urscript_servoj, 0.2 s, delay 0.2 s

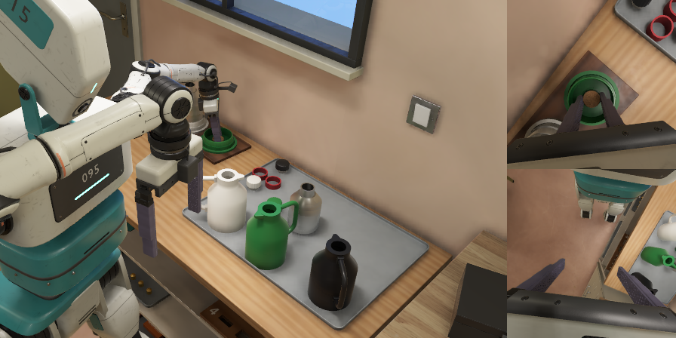R joints 136 17 -98 89 -46 96 -108, 371 -34 435, 0 0 -100, 0 100 0, 128. L joints 105 126 -117 45 -77 67 -53, -39 811 39, 15 9 -98, 50 -87 0, 40. Torso joints 387. Base. Camera 826 -650 1107, -36 73 -58, 88 47 5
servoj([2.3692, 0.2894, -1.7171, 1.5525, -0.8108, 1.6827, -1.8916]) # right
rq_move(0) # right
servoj([1.8315, 2.1973, -2.0482, 0.7808, -1.3452, 1.1682, -0.9173]) # left
rq_move(175) # left
set_torso([0.387])
set_base([0.000, 0.000, 0.0000])

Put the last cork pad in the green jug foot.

servoj([1.8300, 2.1983, -2.0479, 0.7833, -1.3455, 1.1669, -0.9159]) # left
rq_move(146) # left
set_base([0.000, 0.000, -0.0001])
